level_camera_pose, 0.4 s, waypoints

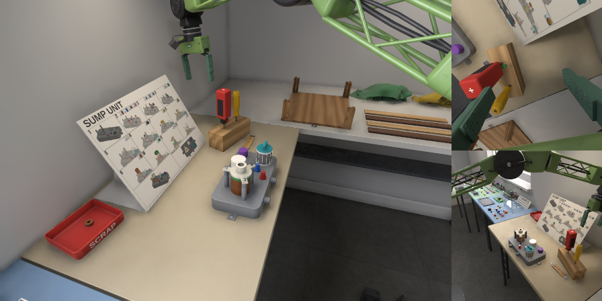R -103 292 980, 10 99 -8, -79 13 60, 104. Camera 546, -1 53 85, 100 2 0
R474573495510599492421513560104

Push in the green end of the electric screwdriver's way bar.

R474576495510599493421512560104
